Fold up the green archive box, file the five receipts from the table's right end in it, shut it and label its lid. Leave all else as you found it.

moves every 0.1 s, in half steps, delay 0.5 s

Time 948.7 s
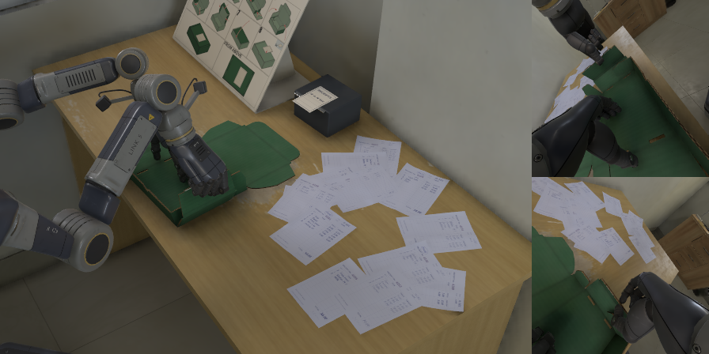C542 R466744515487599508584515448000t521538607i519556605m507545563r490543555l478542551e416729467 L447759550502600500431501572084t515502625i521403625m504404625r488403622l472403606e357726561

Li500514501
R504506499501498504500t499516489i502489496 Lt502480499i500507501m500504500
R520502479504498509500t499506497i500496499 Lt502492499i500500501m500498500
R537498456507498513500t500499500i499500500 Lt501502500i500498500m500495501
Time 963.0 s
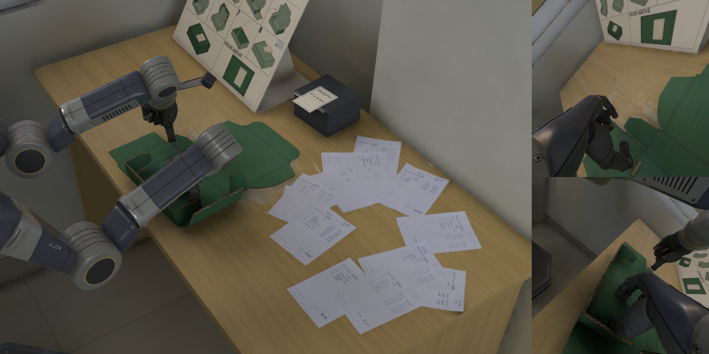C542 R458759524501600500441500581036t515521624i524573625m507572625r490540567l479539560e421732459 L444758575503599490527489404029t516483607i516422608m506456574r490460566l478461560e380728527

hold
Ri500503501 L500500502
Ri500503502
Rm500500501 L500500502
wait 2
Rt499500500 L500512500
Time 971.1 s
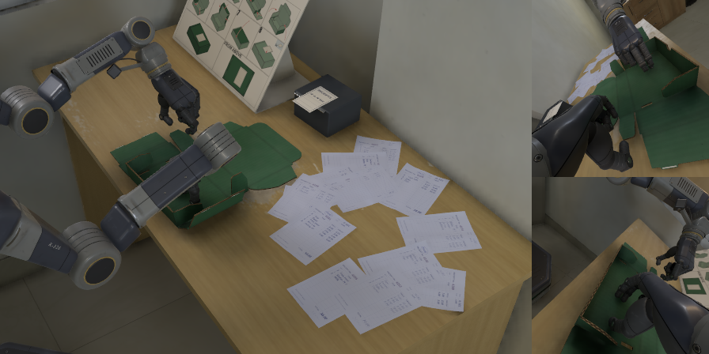C542 R458759524501600500441500581036t515521625i524573626m506572625r490540566l479539560e421732459 L450758577505600494424508565029t516483607i516422608m506457574r490460566l479461559e374724551

L514488482
L509476488
Ri500502500 L507470488
L511470487
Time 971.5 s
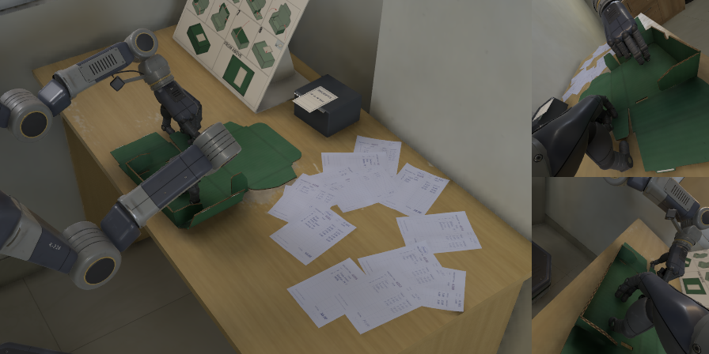C542 R458759524501600500441500581036t515521625i524573626m506572625r490540566l479539560e421732459 L452763574505600495424507565029t516483607i516423608m506457574r490460566l479461559e374725549

L514472482
Rt500499500i500501501 L517474477
L520478473
Rt500500499 L523482468
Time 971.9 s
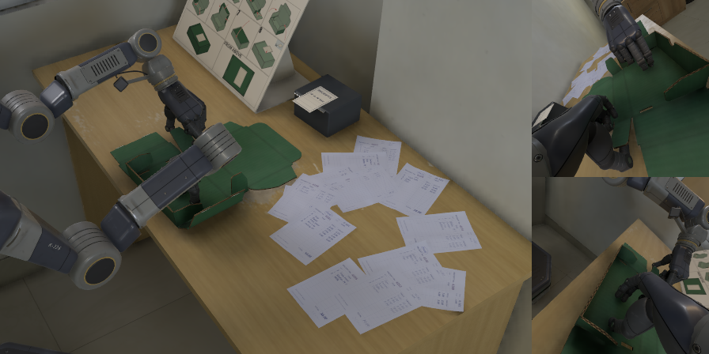C542 R458759524500600500441500581037t515520625i523573626m506572625r490540566l479539560e421732459 L454759571505600495424507565029t516483607i516422608m506457574r490460566l479461559e375724548

L525488465
Rt500501500i500501500 L526496463
L528506461
L530516460
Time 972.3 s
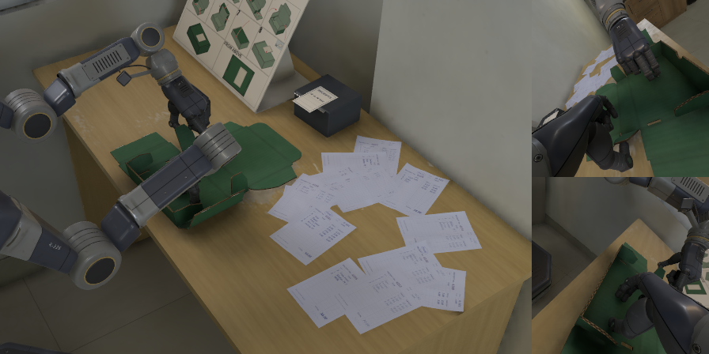C542 R458759524501600500441500581037t515520624i524573625m506572625r490540566l479539560e421732459 L457753567505600495424507565029t516483607i516422608m506457574r490460566l479461559e377723547

L525524467
L521530475
Ri500500501 L514530482t501501500
L507528486
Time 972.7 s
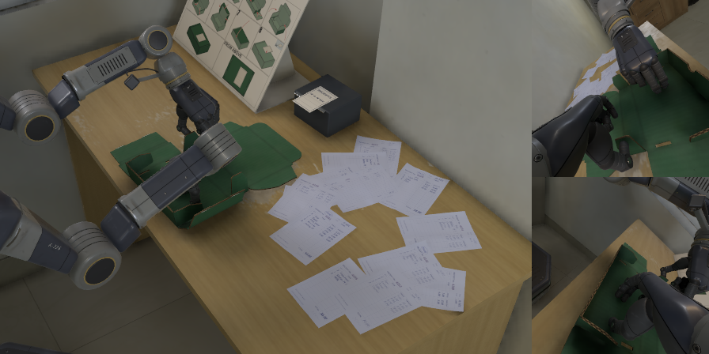C542 R458759524500600500441500581037t515521624i524573625m506572625r490540566l479539560e421732459 L463752559505600495424507565029t516483607i516422608m506457574r490460566l479461559e380722544

L503516493
Rt499501501i499499501
L500500500
hold
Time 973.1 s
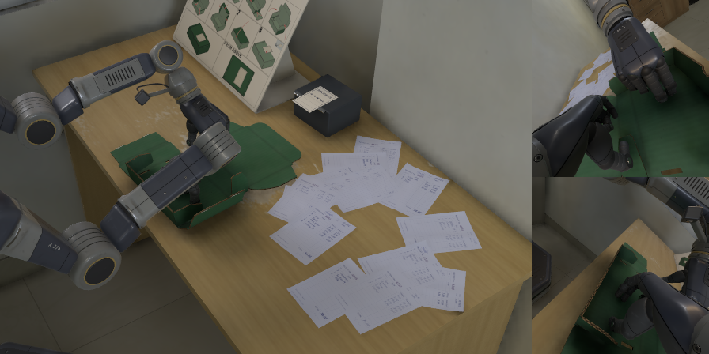C542 R458759524501600500441500581037t515521624i524573625m506572625r490540566l479539560e421732459 L468758553505600495424507565029t516483607i516422608m506457574r490460566l479461559e381722541

Ri500499500 Lt499500500
Rt499500500
hold
Rt499500499
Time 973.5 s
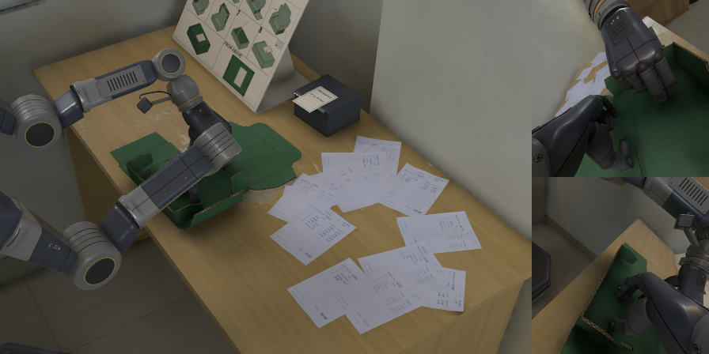C542 R458759524501600500441500581036t515521625i523573626m506572625r490540566l479539560e421732459 L469760552505600495424507565030t517484607i516422608m506457574r490460566l479461559e381723541

hold
Lt500499500
hold
Ri500499500
hold
L500496500
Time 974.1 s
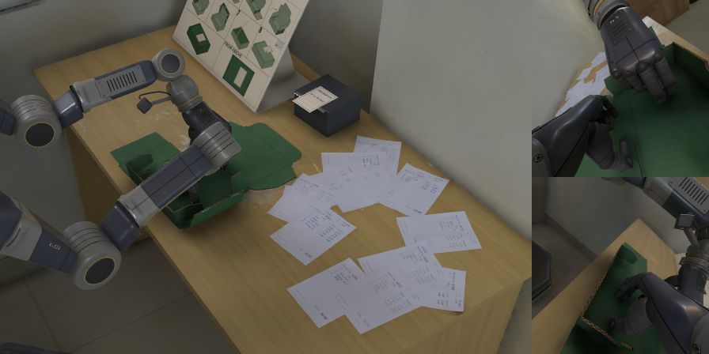C542 R458759524501600500441500581036t515521624i524573625m506572625r490540566l479539560e421732459 L469760552505600495424507565030t516484607i516422608m506457574r490460566l479461559e381723541

L499476502
L497452503t500501500
L494432508
L491426512t501495500i501504500
Ri500498501 L485452522500500502500t501489500i501511500
Rt500501501 L476486530t500495499i500505499m500500499r500500499l500500499
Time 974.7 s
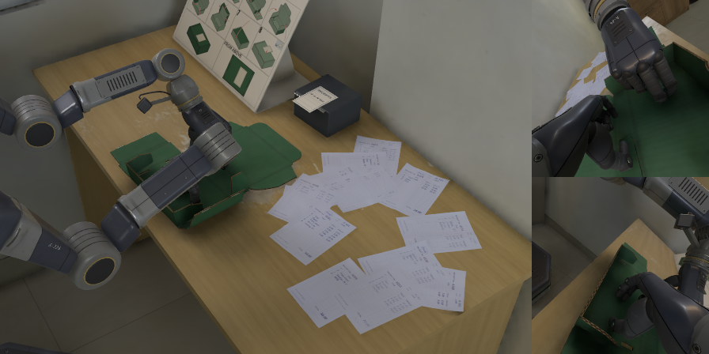C542 R458759524501600500441500581036t515521624i524573625m506572625r490540566l479539560e421732459 L468759552505600495424507565029t516483607i516422608m506457574r490460566l479461559e381722541

L464502546t500500499i500502500m500500501r500500501l501500500
L456502556499500502500t500501500i500503500r500500501
L460502548m500500501r500500501l500500501
Ri499498500 L473502535t501496500
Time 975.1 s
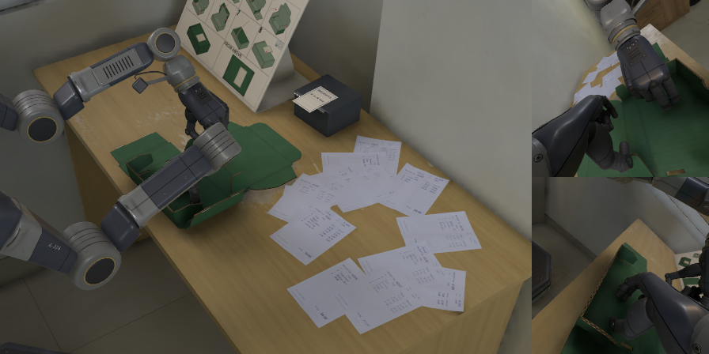C542 R458759524501600500441500581036t515521624i524573625m506572625r490540566l479539560e421732459 L467745555505600496424507565026t516481607i517424608m506457574r490460566l479461559e383720544

L488502517t501496500i500501500
L497500503t501492498i502508497m500500498r500500498l500500498
Rt500500499 Lt500499500i500501500m500500499r500500499l501500500
Lt500497498i501505498m500500499r500500499l501500499
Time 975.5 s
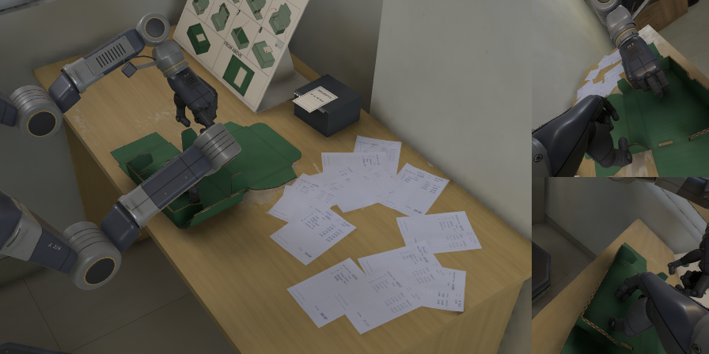C542 R458759524501600500441500581036t515521625i524572626m506572625r490540566l479539560e421732459 L458745566504600495424506565018t517477607i517432608m506457575r490460567l479461560e379721548

Ri500498499 Lt500502501i499496502m500500501r500500501l500500501
Li499497501
L502508500502500501500t500497501i500503501
L501522498
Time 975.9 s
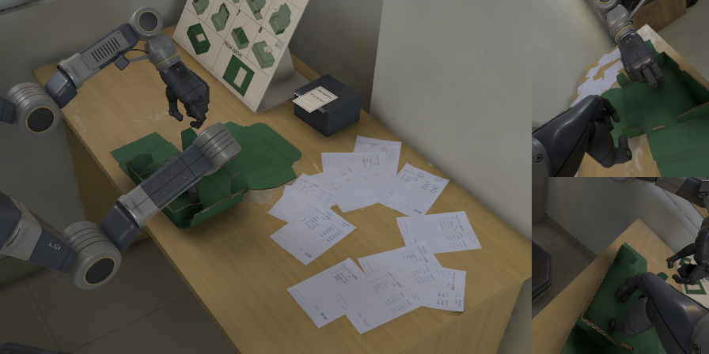C542 R458759524501600500441500581036t515522625i524572626m506572625r490540566l479539560e421732459 L456745568504600495424506565010t517472606i518436606m506457574r490460566l478461559e378721549

L501534496502500501500t500495500
Rt500500501 L501536496503500503500t500498499
Ri500498501 L501528498t501493497i501506497m500500498r500500498l501500498
Lt500500499i500502499m500499500r500500499l501500500
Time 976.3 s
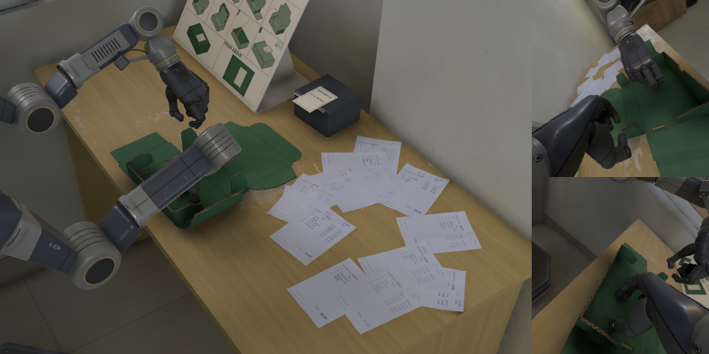C542 R458759524501600500441500581036t515522624i524572625m506572625r490540566l479539560e421732459 L456745568503600495424506565012t517472606i517434608m506457574r490460566l478461560e379721549

L500504498502500500500t501495498i501507497m500500498r500500498l500500498
Rt500499500 L500500498t501493497i502508497m500500497r500500497l500500497
Lt502487494i503513493
Lt502486493i503513493m500500497r500500497
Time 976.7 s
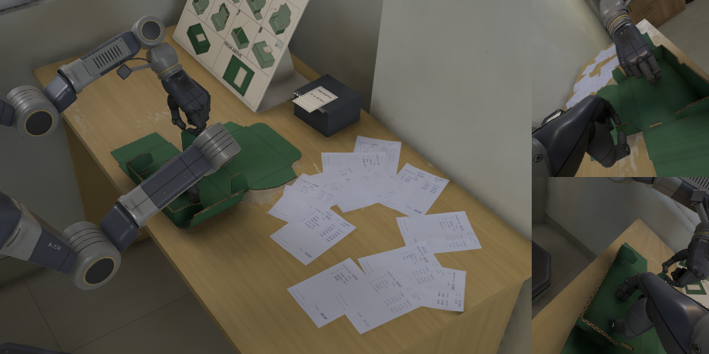C542 R458759524501600500441501581036t515522624i524572625m506572625r490540566l479539560e421732459 L456752568501600497424503565004t517467606i518440608m506457574r490460566l478461560e378722548

Lt501488494i502512494m500500497r500500497l501499498
Ri499499500 Lt502486492i503514492m500500497l501499498
L497500497502500500500i503515490m500500497r500500497l501499498
L492498492503500497500t502484490i503516489m500500497r500499497l500500498
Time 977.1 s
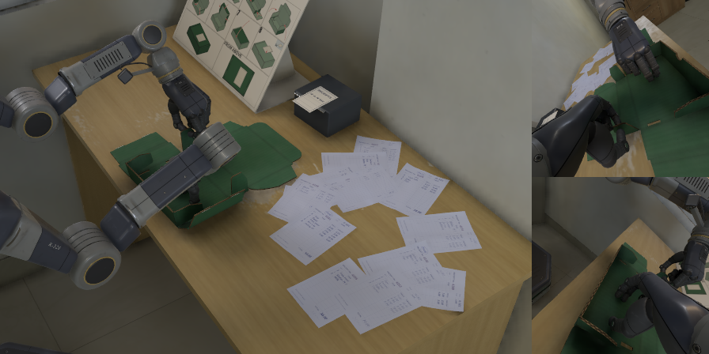C542 R458759524501600500441500581035t515522625i524572625m506572625r490540566l479539560e421732459 L456753568502600498424502565000t518462604i520446605m506457571r490460563l479461557e377723548

Rt500498500 L485496487505500497500m500500497l500500498
L479496482507500494500
L477496479509498494500
L474498477509498494500t503484489i503516489m500499499r499499499l500499499e477532471
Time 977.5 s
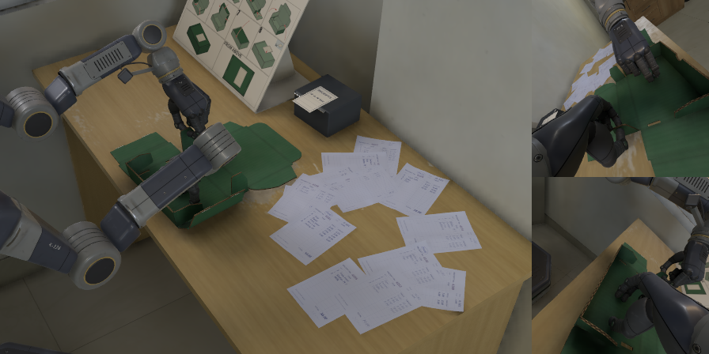C542 R458759524501600500441500581035t515522624i524572625m506572625r490540566l479539560e421732459 L456753568502600498424503565000t518461605i519446606m507457567r490460560l479460554e377723547

Rt502498501 L474500477508500492500
L476506475506500490500t503483489i503517488
L476512475506500492500m500499499r500499499l500499499
Ri499501501m500501501 L476518477506502492500
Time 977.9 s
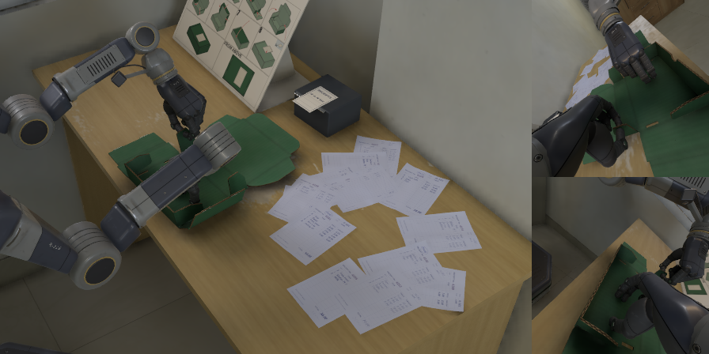C542 R457759524500600500441500581035t514522624i524572625m506572625r490540566l479539560e421732459 L453752565506600503424503565000t517461605i520447607m507457564r490459558l479460552e373729544

L476526477506502492500
L477534479507502494500
Ri499502501 L480540484507502494500
Rt502498500m501501500 L483542488505500495500
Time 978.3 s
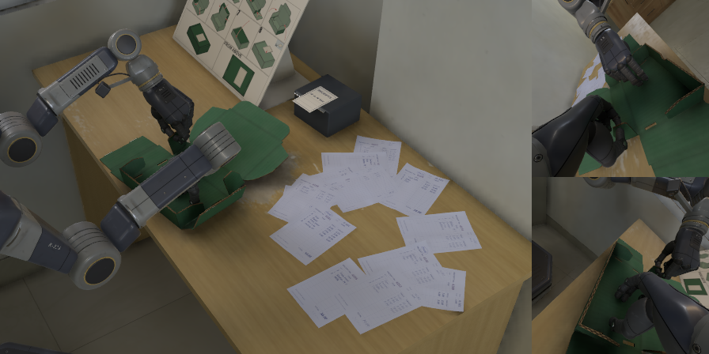C542 R457759524501600500441501580035t514521624i524571625m506572625r490540566l479539560e421732459 L448751562513599509424504565000t517461605i519447607m507456563r490458557l478459551e367735538

Ri499503501 L486542493503500497500
R501520498m501501500 L491540498503500497500t503485494r500499500
L497532503
Rm499500500
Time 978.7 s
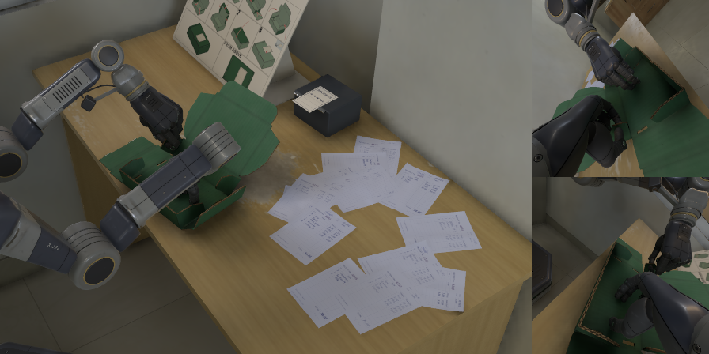C542 R457759524501600500441501581035t514521625i524570625m506572625r490540566l479539560e421732459 L444753558521597515425506565000t516460603i519446608m507455562r490458556l478458551e359740533

Ri500504500
Rt501500500
Ri501504501
L498526509
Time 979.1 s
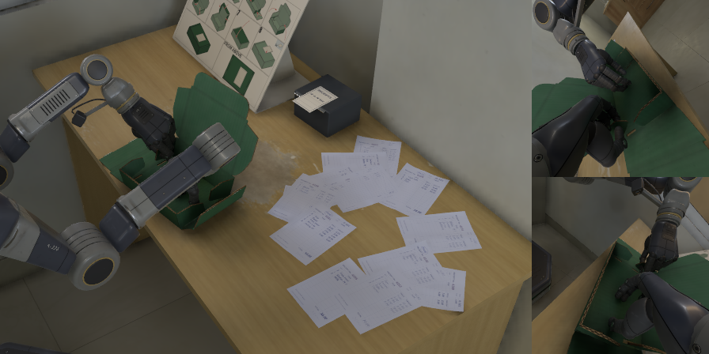C542 R457759523501600500441500581036t515520624i523571625m507573625r490540566l479539560e421732459 L442757555525595518425508565000t518459602i519445608m507455562r490457556l478458551e354743529

Rm500499500 L494530508
Ri501504501 L490534509
R500516498t500498500i501506501m500502500 L490534511
R500494498i501507500
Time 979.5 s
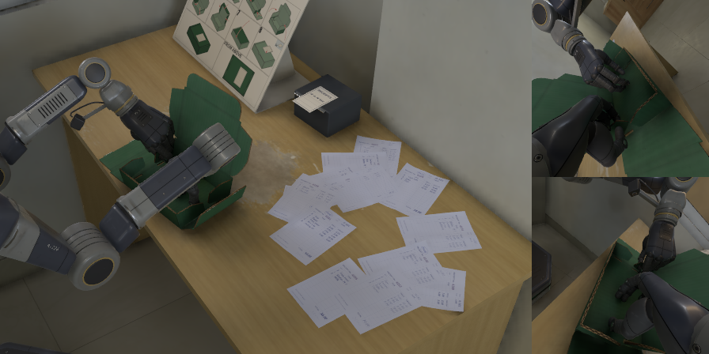C542 R457759523501600500441501581037t516521624i523572625m506573625r490540566l479539560e421732459 L442758555526595518425508566000t518460602i519445608m507455562r490457556l478458551e354743529

R500468498496504501500t499495500i501510500m500504500 L500526510t503483490
R502442500497526505500i500505500m500504500
R501434494495548512500i499500500
R500440492494564518500t499499500i499497500m500501500
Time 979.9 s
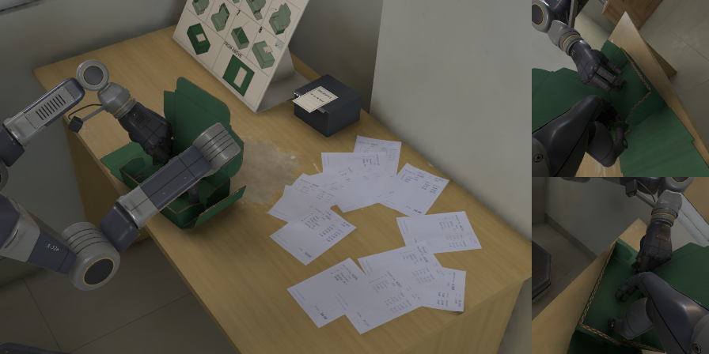C542 R458759523501600500441500581036t516521624i523572625m506572625r490540566l479539560e421732459 L440760555526595519425508566000t517461604i519447608m507454560r490457556l478458551e351744528

R502446489494574520500
R501450487494578520500e475508506
R501452487492578520500
R508456482493578522500
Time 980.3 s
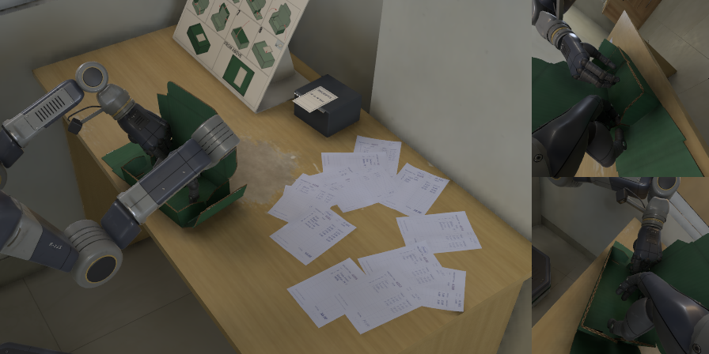C542 R458750523498600498453501588047t516516624i524581626m506577625r490540566l479539560e421732460 L440760556526595519425507566000t516461605i519447608m507454560r490457556l478458551e351744528

R517460477495578522500
R528474473494576520500
R538488470492576520500
R544500469493578522500
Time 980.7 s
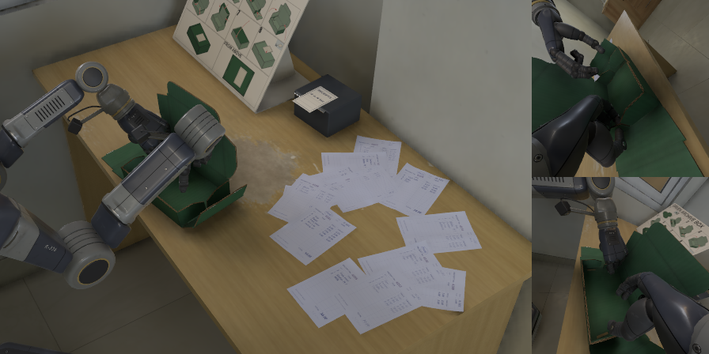C542 R457738520482598500507502600047t515516624i523578626m506577625r490540566l479539560e417733461 L440760556526595519425507566000t516461605i519447608m507454560r490457556l478458551e351744528

R544504469492578520500
R542506469492576520500
R542506469494576520500
R543506471494576520500
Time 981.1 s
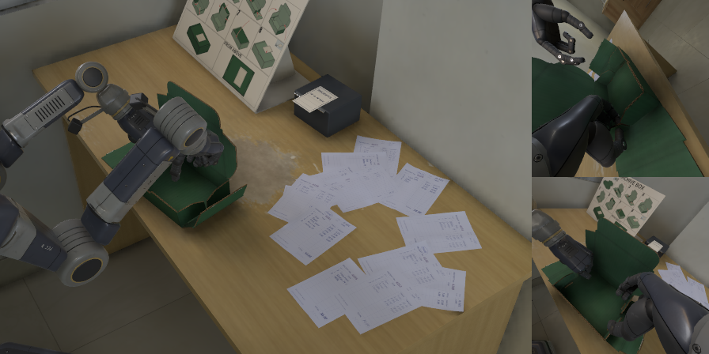C542 R462731515469594511561511579047t515516624i523578626m506577625r490540566l479539560e415733462 L440761556526595519425507566000t516461605i519447608m507454560r490457556l478458551e351744528

R542506469492576520500
R542508469492576520500
R544514469494570518500
R549538462496544511500
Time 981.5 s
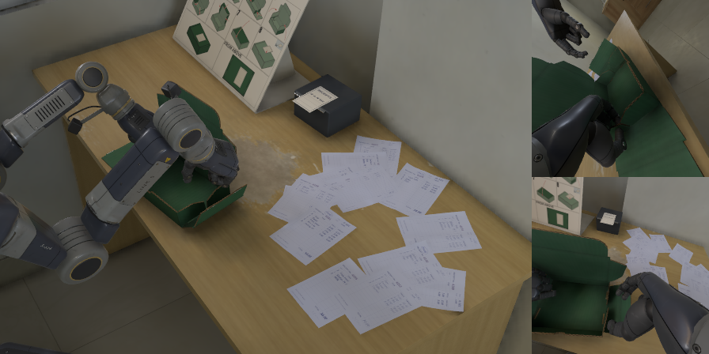C542 R471731508465590527591527531047t515516624i523578626m506577625r490540566l479539560e416732464 L440761556526595519425507566000t516461605i519447608m507454560r490457556l478458551e351744528

R548562460
R524566478
R499552502
R492530510
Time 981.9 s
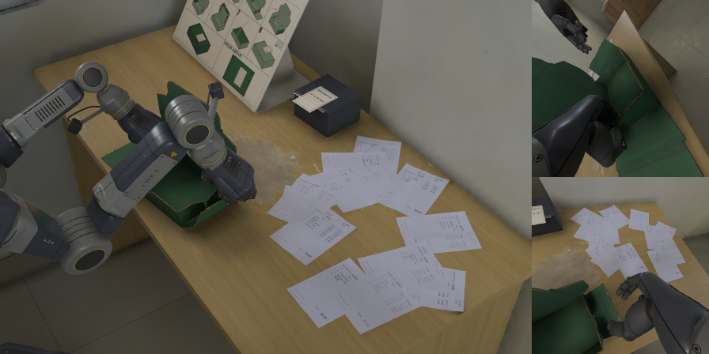C542 R481733502471586542588541476047t515516624i523578626m506577625r490540566l479539560e418729467 L440761556526595519425507566000t516461605i519447608m507454560r490457556l478458551e351744528

hold
hold
hold
hold
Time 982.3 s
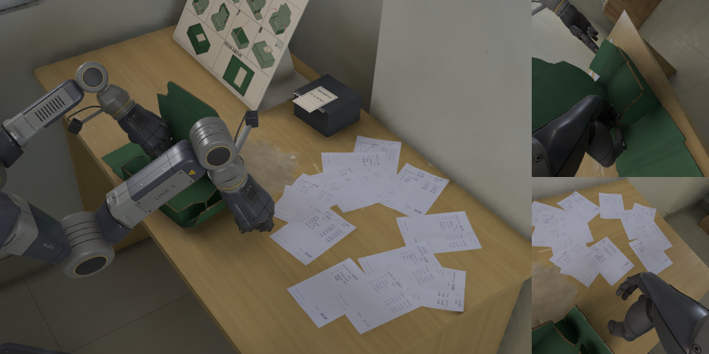C542 R488745496473585545582544464047t515516624i523578626m506577625r490540566l479539560e417732463 L440761556526595519425507566000t516461605i519447608m507454560r490457556l478458551e351744528

R499500502
R499502504
hold
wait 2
L497516505
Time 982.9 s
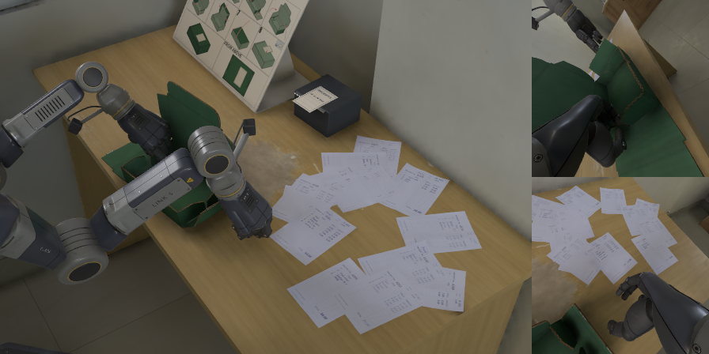C542 R488747497474586544583544464047t515516624i523578626m506577625r490540566l479539560e416733462 L440761556526595519425507566000t516461605i519447608m507454560r490457556l478458551e351744528

L497512505
hold
L499512502499500502500
hold
hold
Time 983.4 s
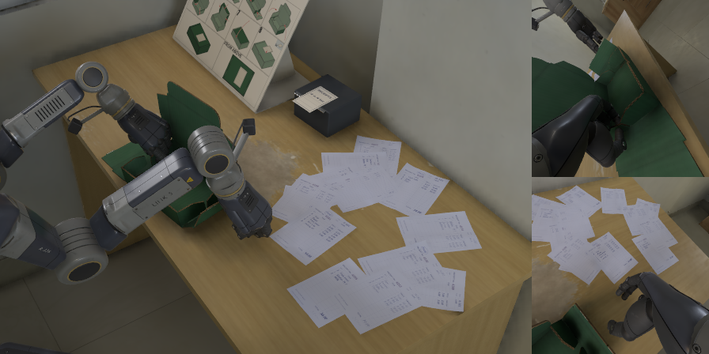C542 R488747497474586544583544465047t515516624i523578626m506577625r490540566l479539560e416733462 L440760556526595519425507566000t516461605i519447608m507454560r490457556l478458551e351744528

R491508512504504509500 L499516502t505480486i505520483
R480516527507508521500 L499518502t505479486
R473506533509510529500 Lt505478485i505521482
R471492534510510535500 L497518503
R468494536516508541500e514470534
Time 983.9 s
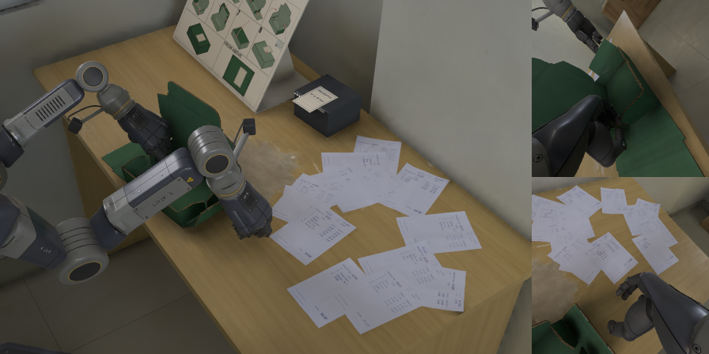C542 R488747497474586544583544465047t515516624i523578626m506577625r490540566l479539560e416733462 L440760556526595519425507566000t516461605i519447608m507454560r490457556l478458551e351744528

R464500539521508544500t501500500
R462500540520504532500
R464500537516500517500
R465502535512494497500 L499514502
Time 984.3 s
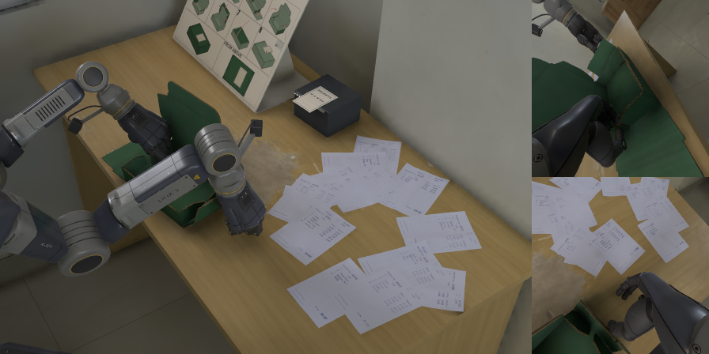C542 R482748504460576552569562463046t514516624i523578626m506577625r490540566l479539560e418729467 L440761556526595519425507566000t516461605i519447608m507454560r490457556l478458551e351744528

R471504534508490480500 L499508502
R476504528496488458500 L497502503
R480502521486488442500 L498498500
R482498512477494446500t500508499i500496499m500496499r500500499l500500499 L498496500
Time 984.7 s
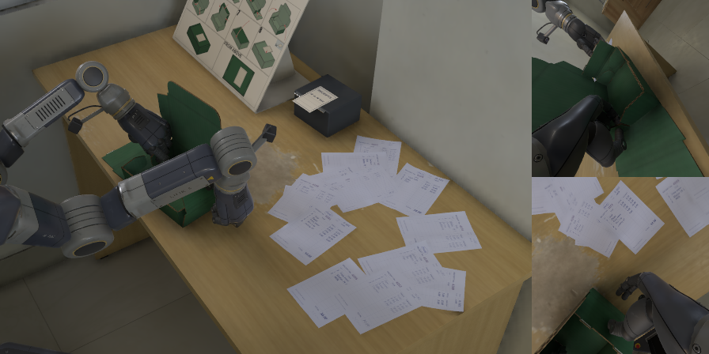C542 R473747513446556563551581471045t515517624i523578626m506577625r490540566l479539560e417726471 L440760556526595519425507566000t516461605i519447608m507454560r490457556l478458551e351744528

R483496508473500457500t501519497i500491499m500491498r500500497l500500497
R487498507470502462500t502529492i499486497m500486496
R489502507469502464500t499497501i500501501m500502501r500500501l500500501
R489510505465510467500t498487502l500500502
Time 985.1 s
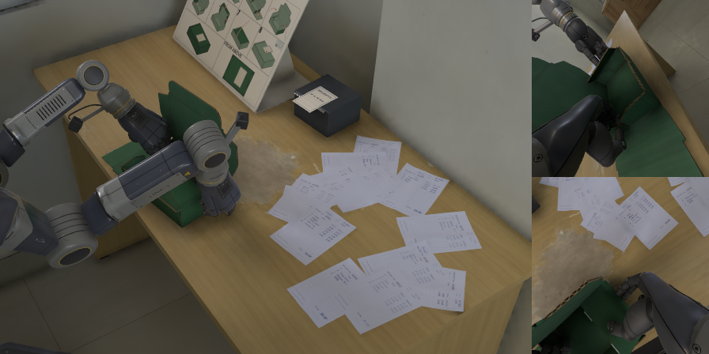C542 R469749519459571558574563475046t515516624i523578626m506577625r490540566l479539560e407733468 L440760556525595518425507566000t516460605i519447609m507454561r490457556l478458551e352744529

R489518505464518469500t497480504
R491522504467520473500t497486502i501501500m500502501
R494522501472520476500t498494501i500498500m500498500
R498524499472520484500
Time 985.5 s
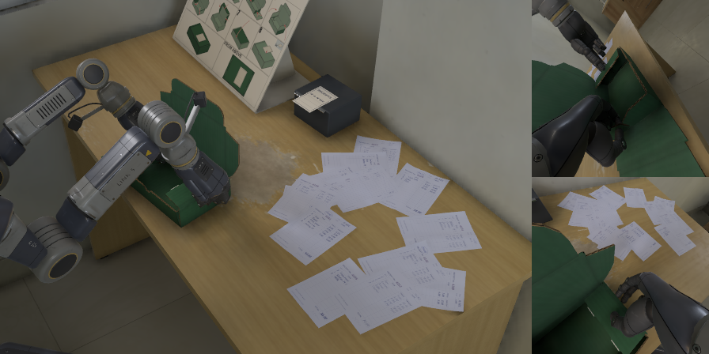C542 R467748520484590540588532465019t518535621i523572625m506567623r490540564l479539557e401736465 L440760556525595518425507566000t516460605i519447609m507455562r490457556l478458551e352743529

R501524498470518493500t500506500i500495500m500496500
R503524495477514497500t501506499i500497499m500498499
R504522493486508501500t501511498i500496499m500497499r500500499l501500499
R506516490t501510498i500496499m500497499r500500498l501500498
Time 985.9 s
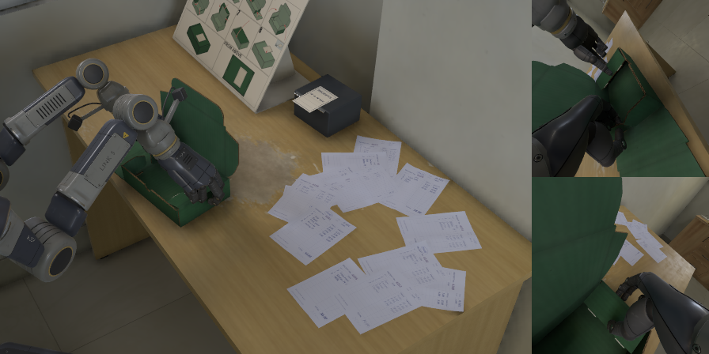C542 R466753520509598515585501447046t515513625i524574626m506574625r490540566l478539559e399736466 L440760556525595518425507566000t516460605i519447609m507455562r490457556l478458551e352743529

R508510490498502500500r500501498
R507508488m500498500
R505506486t501507499
R505504486i500499500m500499500
